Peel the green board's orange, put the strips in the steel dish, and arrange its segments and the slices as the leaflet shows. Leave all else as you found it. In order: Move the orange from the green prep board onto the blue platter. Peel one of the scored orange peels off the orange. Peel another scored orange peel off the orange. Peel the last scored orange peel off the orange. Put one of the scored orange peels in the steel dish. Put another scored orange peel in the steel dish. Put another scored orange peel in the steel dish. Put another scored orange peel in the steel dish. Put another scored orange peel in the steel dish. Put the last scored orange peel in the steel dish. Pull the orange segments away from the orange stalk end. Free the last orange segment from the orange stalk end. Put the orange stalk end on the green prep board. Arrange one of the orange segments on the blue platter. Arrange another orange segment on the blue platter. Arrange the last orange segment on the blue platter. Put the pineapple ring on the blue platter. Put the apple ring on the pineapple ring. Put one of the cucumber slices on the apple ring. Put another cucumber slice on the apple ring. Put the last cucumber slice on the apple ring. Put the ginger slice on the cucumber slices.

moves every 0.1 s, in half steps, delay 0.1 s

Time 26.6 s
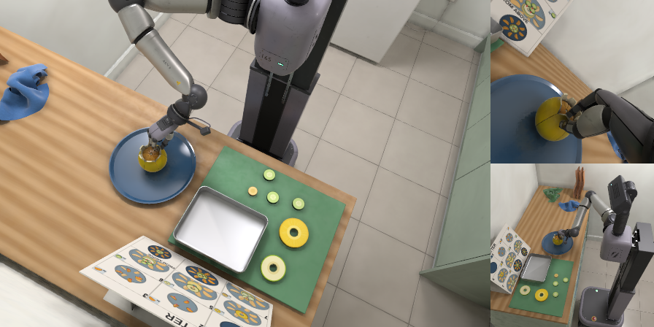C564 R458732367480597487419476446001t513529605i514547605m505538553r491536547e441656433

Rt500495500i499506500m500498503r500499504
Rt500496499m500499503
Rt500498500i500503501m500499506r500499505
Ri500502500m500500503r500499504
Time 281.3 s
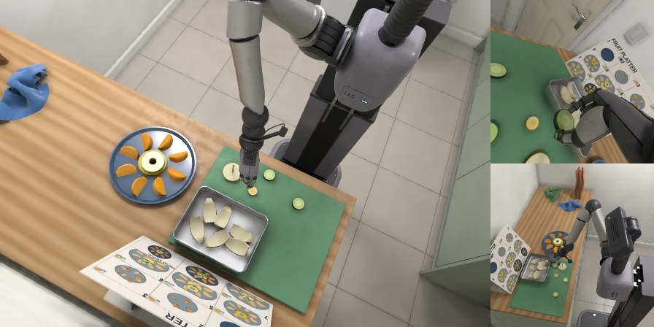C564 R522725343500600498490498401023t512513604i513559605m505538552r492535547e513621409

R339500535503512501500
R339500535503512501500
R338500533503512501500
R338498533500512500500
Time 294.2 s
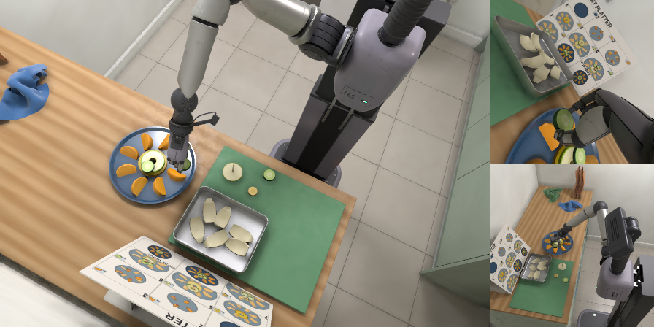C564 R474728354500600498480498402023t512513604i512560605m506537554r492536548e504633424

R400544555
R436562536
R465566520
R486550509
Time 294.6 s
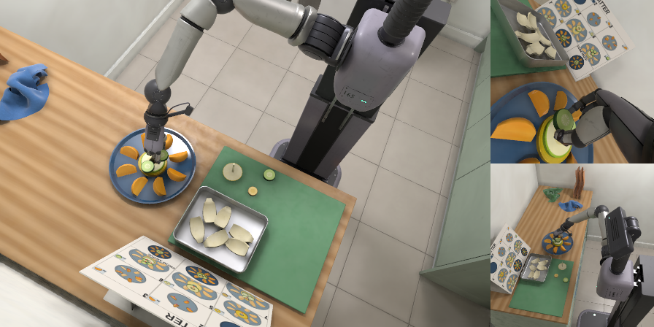C564 R458735362500600498484498401023t512513604i512560605m506537554r492536548e500644429

hold
R501510502t500506499i501495499
Rt500505500i501497500m500500501r500500501
Rm500500502r500499502
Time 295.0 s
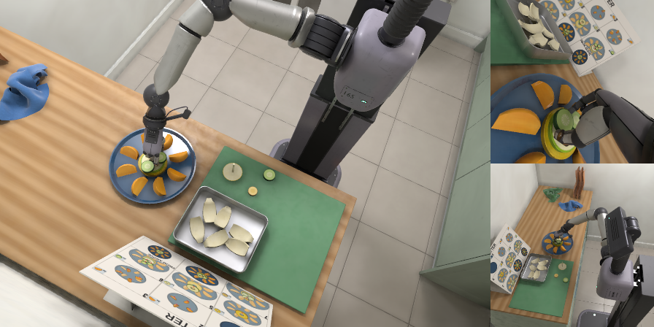C564 R457740363499600498484498401023t512513604i512560605m506537554r492536548e499650429

Rm500500503
Rt500504499
hold
R504496499500498500500
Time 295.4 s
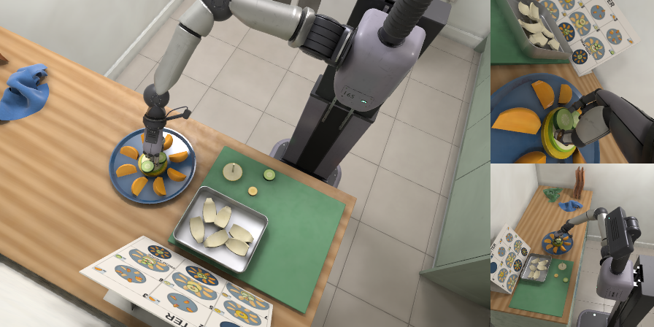C564 R457740363499600498483498401023t512513604i513561605m506537556r492535550e499650429

hold
hold
R502498499500500500500
R502498499
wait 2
R504506499
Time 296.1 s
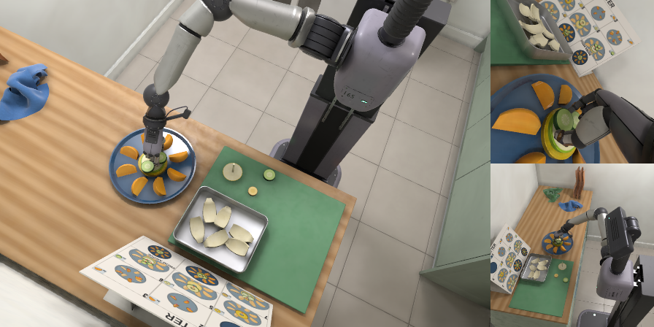C564 R457740363499600498484498401023t512513604i513561605m506537557r492535550e499650429

R503516497
R503522497t501504500i500495499r500500501
R501522497
R502514499
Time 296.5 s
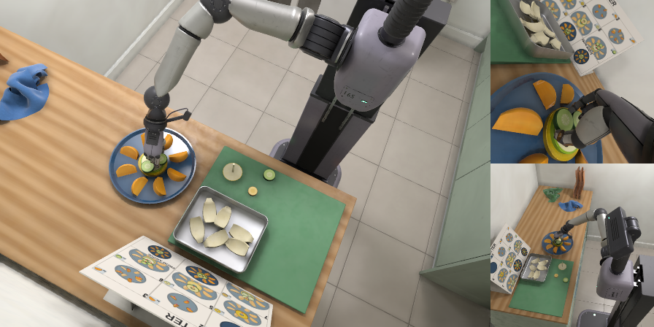C564 R457742363500600498484498401024t512513604i513561605m506537557r492535550e498651429

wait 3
Rt500504500i500497500
Rt500501500i500499500
Rt500499500i500501500
Rt500498500i500502500
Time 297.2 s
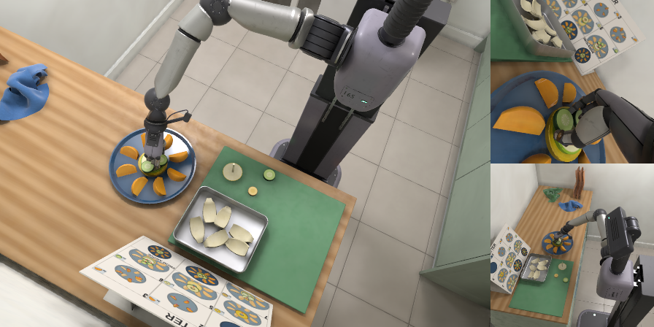C564 R457744363499600498484498401025t512512604i512562605m506537557r492535551e498653428

Rt500496500i500503500
Rt500495500i500504500
Ri500508500m500500503r500499502
Rt500499500m500499504r500499503
Rm500499504r500499504
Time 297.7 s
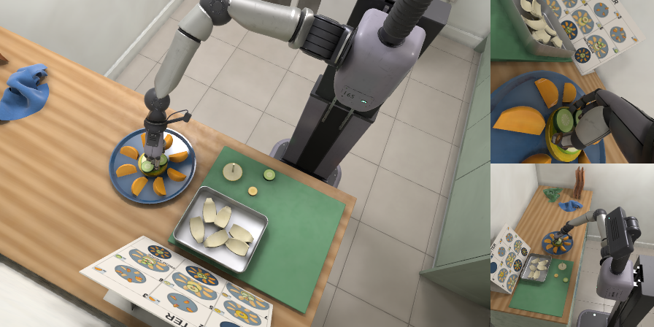C564 R457744363500600498484498401033t512507604i512568605m506537558r492534552e498653428

Rm500500503
R502496499
R502480499r500500501
R502462499
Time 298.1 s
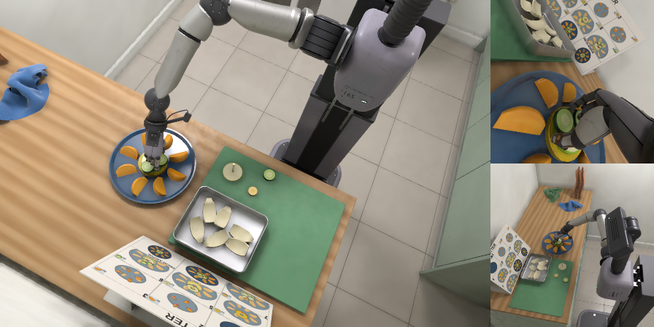C564 R457744363500600498484498401033t512508604i512571605m506537562r492534555e498653428

R502438499
R504420499
R509406497500504500500e521424499
R525404492500510500500
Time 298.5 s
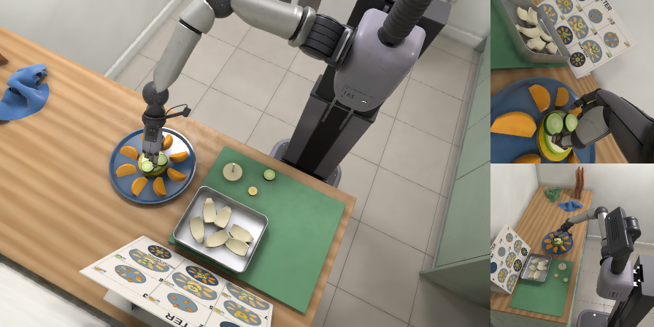C564 R457735363499600498484498401033t512508604i512571605m506537562r492534555e499648429

R560420478500528500500
R602442464502546499500
R637466456502562499500
R656484456502570499500
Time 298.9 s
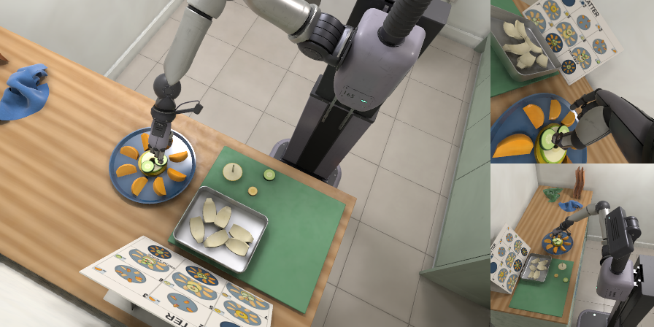C564 R466723359499600498470498405033t512508604i512571605m506537562r492534555e504633427

R667494463500576500500
R671500470500576500500
R675502481500576500500e586440380
R676502491502576499500e593454380
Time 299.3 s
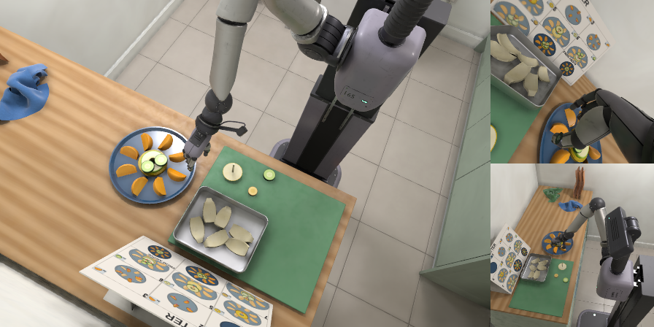C564 R491722352499600498435498424033t512508604i512571605m506537562r492534555e516617412

R676502502502574499500
R675502513502574499500
R674504522502572499500
R668508528503568501500
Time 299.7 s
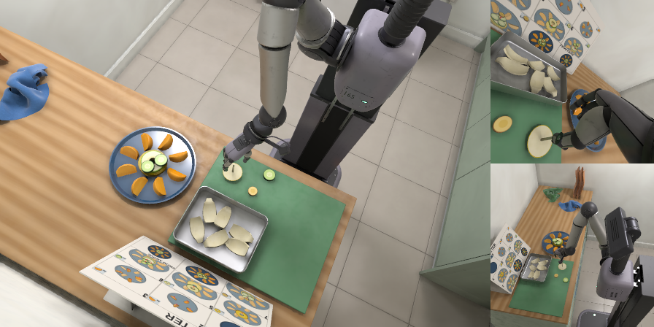C564 R518722352499600498411498455033t512508604i512571605m506537562r492534555e530610394

R647528529503558501500
R620550525502546499500
R582568517501532497500
R547578509
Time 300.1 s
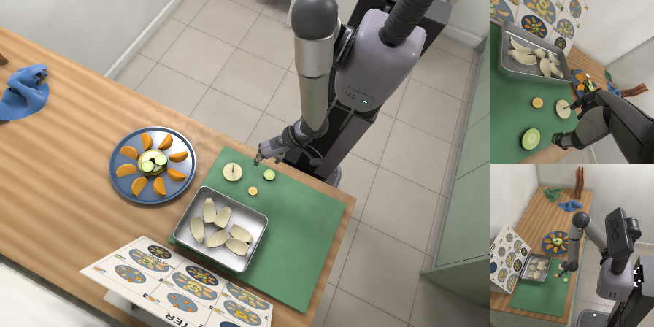C564 R540726356497600500401497484033t512508604i512571605m506537562r492534555e544612379

R522578503
R509570501500504500500
R504550501500502500500
hold
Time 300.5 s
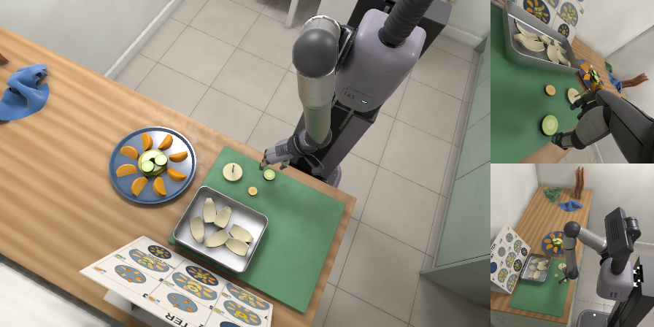C564 R544738357498600500401498490033t512508604i512571605m506537562r492534555e547623367

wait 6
R500500500
hold
hold
hold
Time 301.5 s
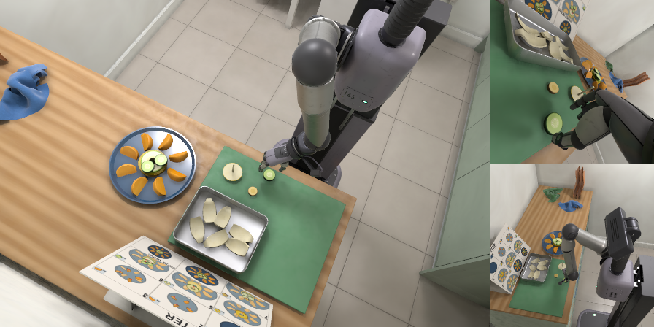C564 R544741357498600500401498490033t512508604i512571605m506537562r492534555e547627364

R500514500t500499500i500501500
R503528501
R503536501
R502536499
R500532500
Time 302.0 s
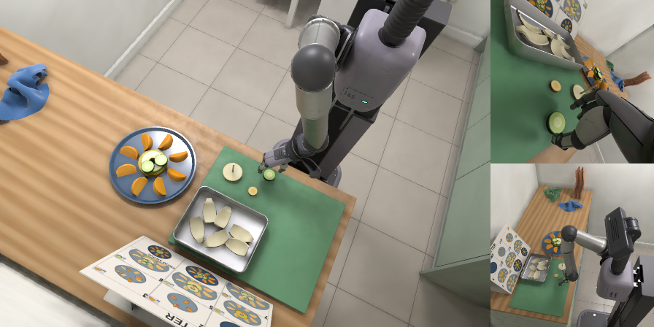C564 R544744357498600500401498490034t512507604i512571605m506537562r492534555e547630362

R500528500
R501520502
hold
hold
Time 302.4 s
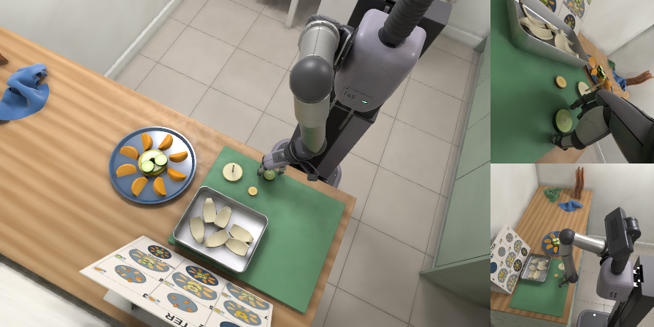C564 R544748357498600500401498490034t512507604i512571605m506537562r492534555e547635360

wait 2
Rt500505500i500496500
hold
Ri500495500
Rt500505500i500495500
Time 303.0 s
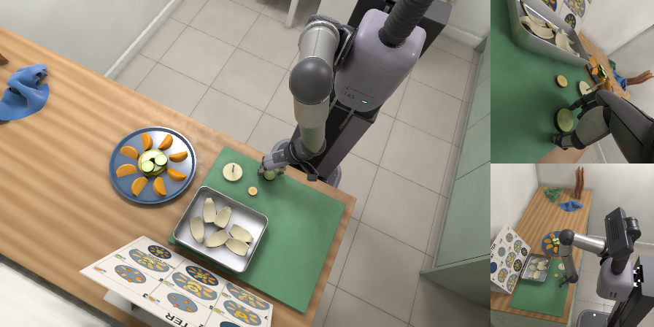C564 R544749357498600500401498490032t512509604i512569605m506537562r492534555e547635359

Ri500495500
Rt500504500i500494500
Rt500505500i500494500
Ri500494500
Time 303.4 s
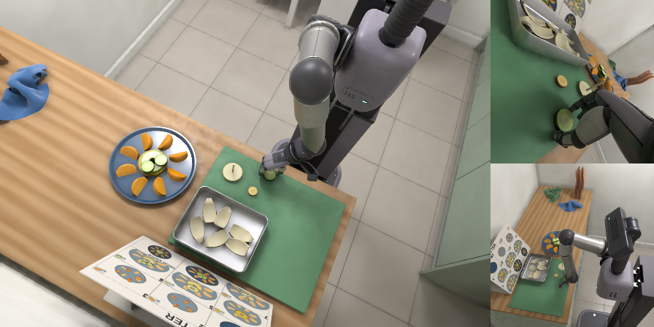C564 R544749357499600500401499490026t512511604i512563605m506537562r492534555e547635359

Rt500501500i500498500
Rt500506500i501494499m500500499r500500499
Rt501510499i502491498m500500497r500500497
hold
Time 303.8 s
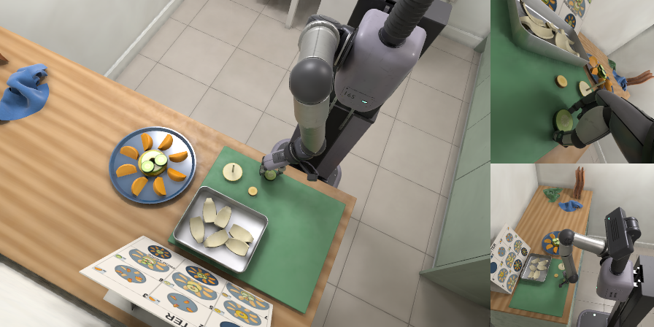C564 R544749357498600500401499490025t512511605i512560606m506537561r492534555e547635359

R502492499t501511498i501492498m500500497
R502474499m500500497r500500498
R502454499r500500498
R502442499i501491498m500500497r500500498
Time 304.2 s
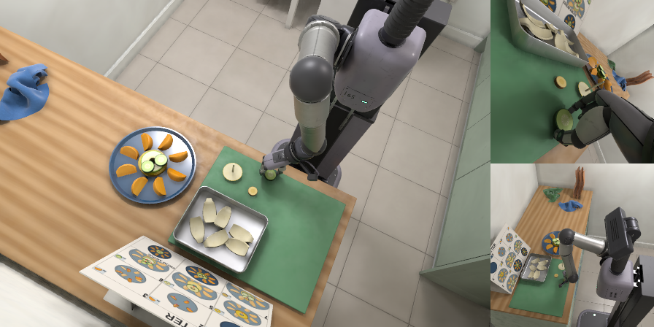C564 R544747357498600500401498490022t513513604i513559605m506537557r492534552e547634360

R501436502
R501436502m500500498r500500498
R498432501m500500498
R492428501
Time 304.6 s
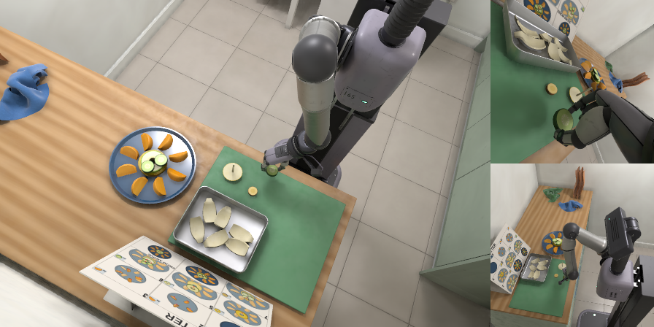C564 R544738357498600500401498490022t513513604i513559605m506537555r492534550e547625365

R473424501500498500500m500501498r500501498
R444426502500496500500
R408440503500492500500
R375460506500490500500
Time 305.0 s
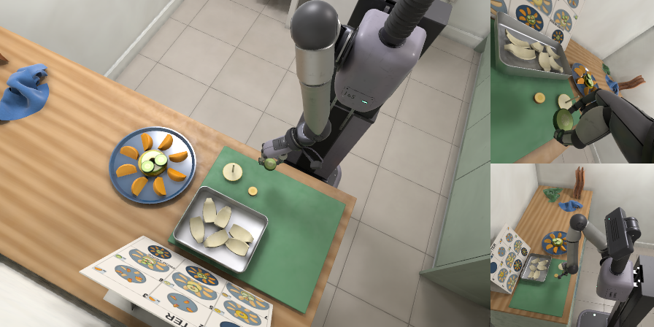C564 R539726357498600500401498489023t513513604i513559605m506538553r492535548e544615376

R351480510500488500500r500501499
R337492512500488500500
R332496514501488502500
R331498519501486502500
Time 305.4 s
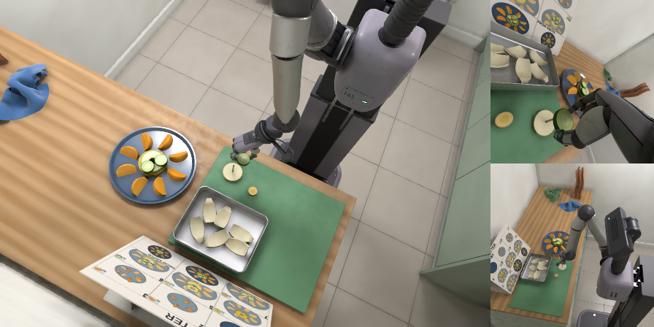C564 R517723358499600500401499483023t513513604i513559605m506538552r492536547e535610389

R332498521501486502500
R332498523501486502500
R331498525501486502500
R332498527501488502500
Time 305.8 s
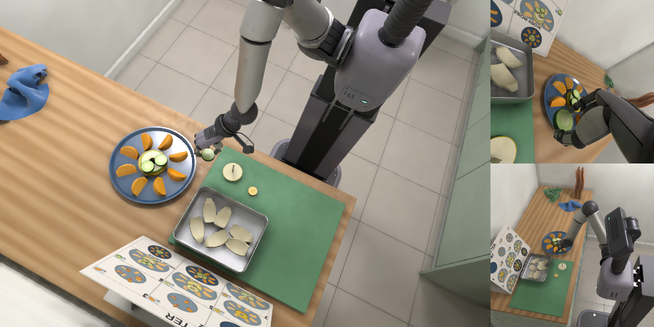C564 R490723360499600500403499476023t513513604i513559605m506538552r492536547e526612397

R333498531501488502500
R336498532501488502500
R346510533499488503500
R365528531499488503500
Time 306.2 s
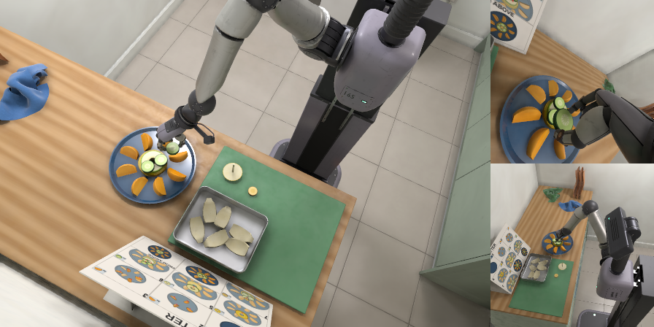C564 R465723364499600500405499469023t513513604i513559605m506538552r492536547e519617400

R396550524
R432566517501494502500
R463574508
R485572505
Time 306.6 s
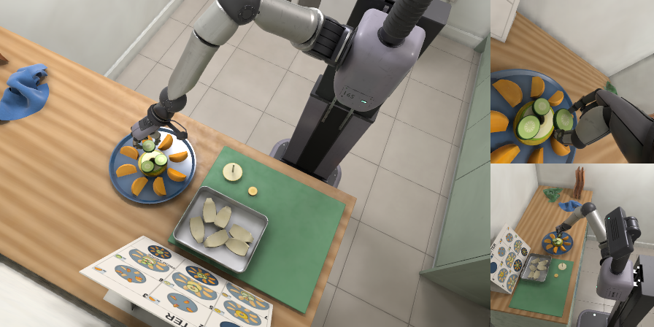C564 R448731368499600500406499465023t513513604i513559605m506538552r492536547e510627402

R497558503
R501536502
hold
hold
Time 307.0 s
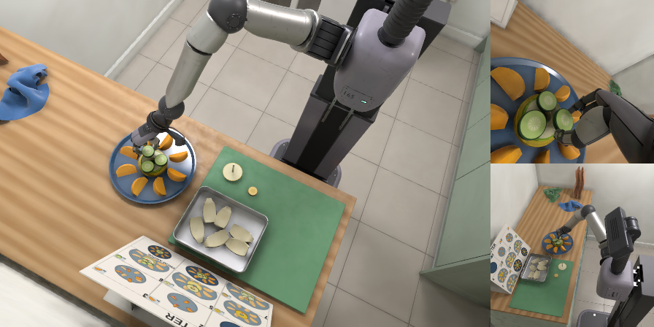C564 R447740368498600500407499464023t513513604i513559605m506538552r492536547e505636404

hold
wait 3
R502508499
R499516498
R499522498e488524508
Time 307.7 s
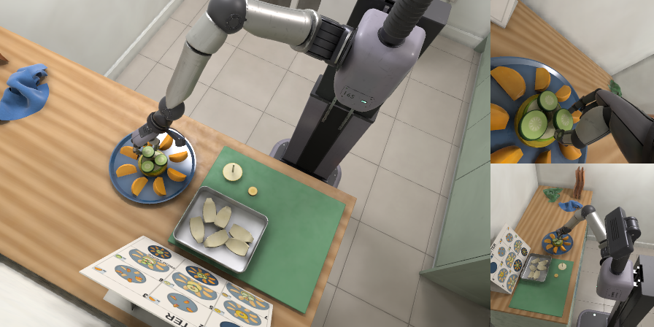C564 R447740368498600500407498464023t513513604i513559605m506538552r492536547e504636405

R499520498
R500514500
hold
hold
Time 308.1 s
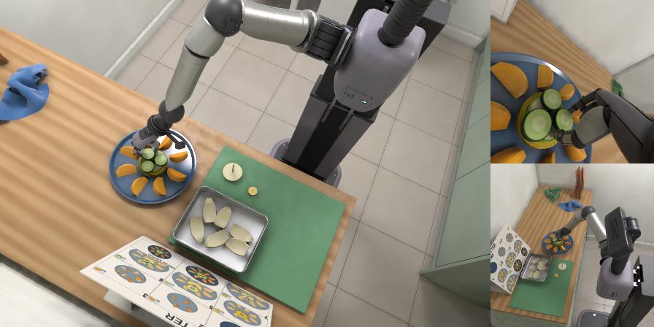C564 R447744368498600500407498464023t513513604i513559605m506538552r492536547e503640406

hold
Rt501507500i501493499
Rt500502500i500498500
Rt500499500i500501500
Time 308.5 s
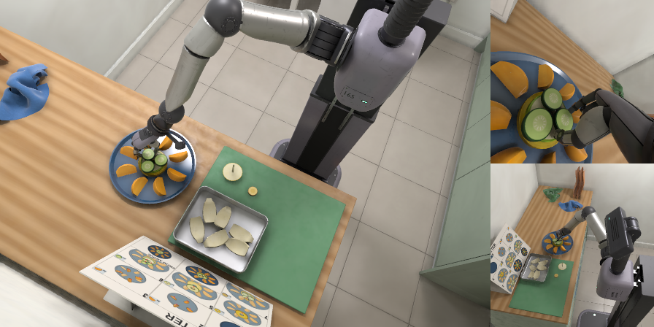C564 R447744368498600500407498464023t513513604i513560605m506538552r492536547e502640406

Rt500498500i500502500
Rt500496500i500503500
Rt500495500i500504500
Rt500492500i500509500m500499504r500499504
Rt500492500i500507500m500498506r500499505
Rm500499507r500500506
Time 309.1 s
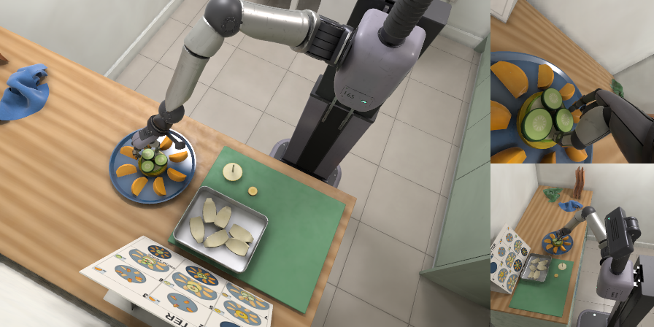C564 R447744368498600500407498464031t513509604i513566606m506538553r492535547e502640406

Rt500498500m500500505r500499505
R502496499t500502500m500500504r500499504
R502482499t500503500
R502464499
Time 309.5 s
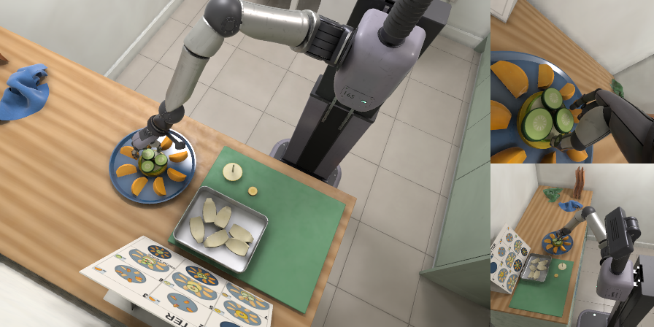C564 R447744368498600500407498464037t513504604i513570606m506536561r492534554e502640406

R502442499t500503500
R506426498
R511412496
R525410494500498500500
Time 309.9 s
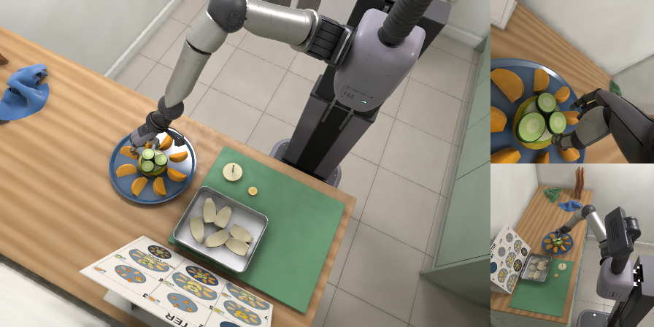C564 R447738368498600500407498464033t513507604i513570606m506536562r492534555e505635405

R561426482500492500500
R600448471500486500500
R632472460500482500500
R649486454500480500500e523462526
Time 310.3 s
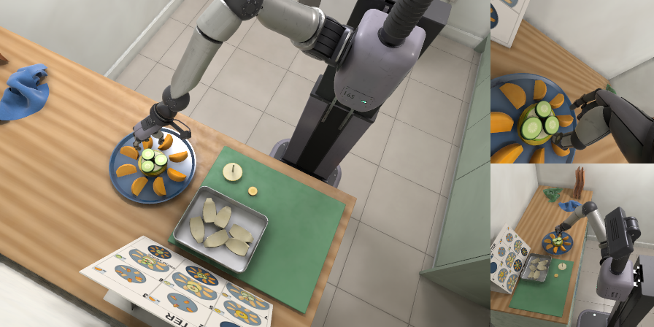C564 R454726366498600499408498462033t513508604i513570606m506536562r492534555e512623404

R657494452500478500500e519472519
R659498451500478500500e517478507
R659498451500478500500e518482492
R659498451500478500500e520484478
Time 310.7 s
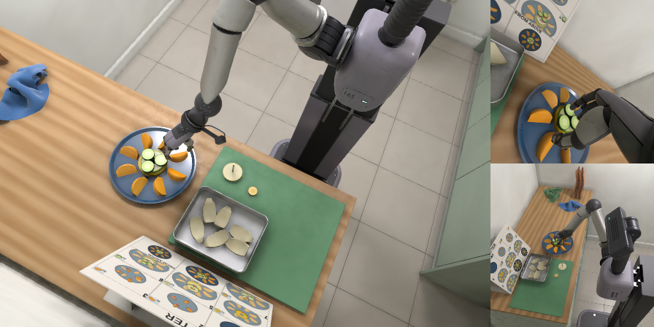C564 R476724359498600499412498452033t513508604i513570606m506536562r492534555e516618407

R661498450500478500500e523488467
R661498450499478498500e527490455
R659500453499478498500e530494444
R655504454501480497500e533498434
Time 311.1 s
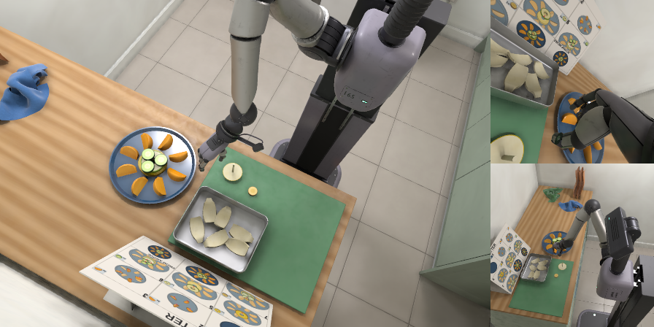C564 R501724351498600499418498442033t513508604i513570606m506536562r492534555e519616403

R642518459502482499500
R623538463500484500500
R590558474500488500500
R559570482499492498500
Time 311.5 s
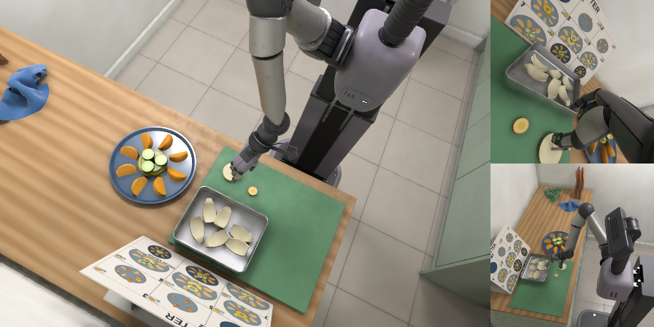C564 R523726345498600499425498434033t513508604i513570606m506536562r492534555e524617391

R533572491
R516566497
R506548500
hold
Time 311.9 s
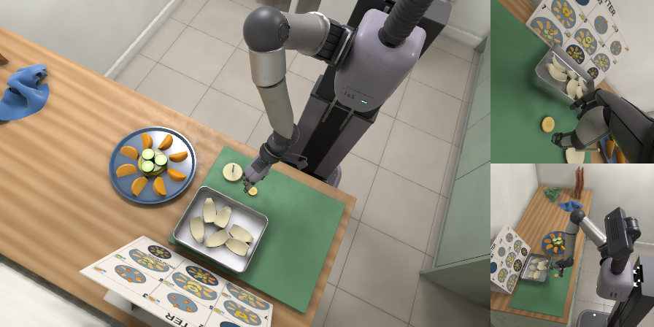C564 R530737342499600499427499432033t513508604i513570606m506536562r492534555e523627381

hold
hold
hold
hold
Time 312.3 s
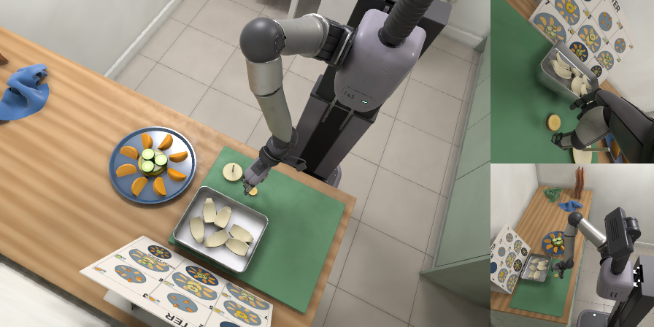C564 R530741342499600499427498432033t513508604i513570606m506536562r492534555e522630379

R502514499t500502500i500499500
R502528499t500507500i500494500m500500499r500500499
R502536499t500502500i500499500m500500501r500500501
R502536499t500506500i500495500m500500499r500500499
R503532501t499500500i500499500m500500501r500500501
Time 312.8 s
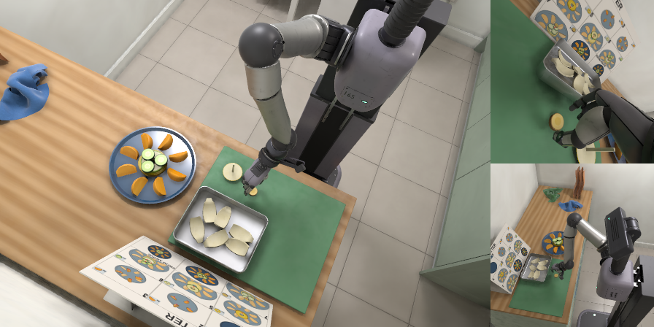C564 R530744342499600499427499432027t513512604i513567606m506536562r492534555e521633377

R503528501i500499500
R503520501t500499500i500501500
hold
hold
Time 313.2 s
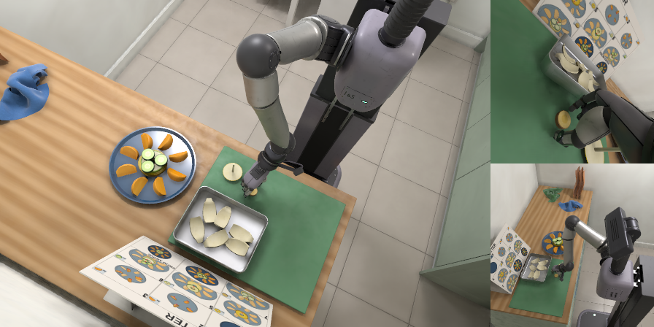C564 R530749343499600499427499432026t512512604i513566606m506536562r492534556e520637375

hold
hold
R502500499t500505500i500495500
hold
Ri500494500
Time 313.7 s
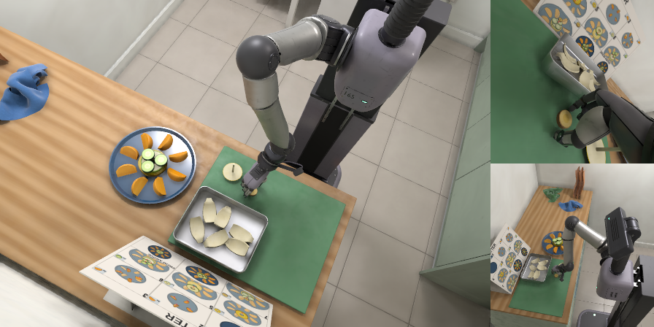C564 R530749343499600499427499432026t512513604i513566606m506536563r492534556e520638375

Rt500504500i500494500
Rt500504500i500494500
Rt500504500i500494500
Rt500504500i500493500
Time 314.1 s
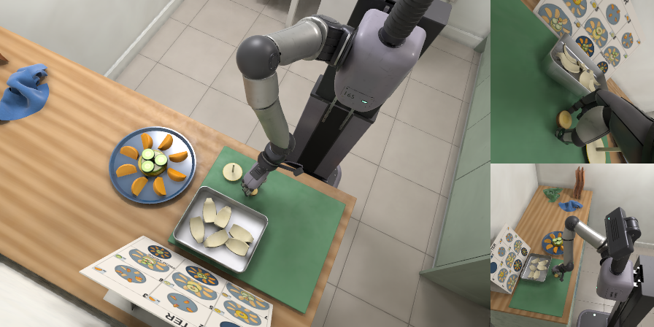C564 R530749342499600499427499432018t512517604i512559606m506536562r492534556e520638375

Rt500501500i500497499
Rt501505499i501493498m500500499r500500499
Rt501509498i502490497m500500497r500500497
R503490501
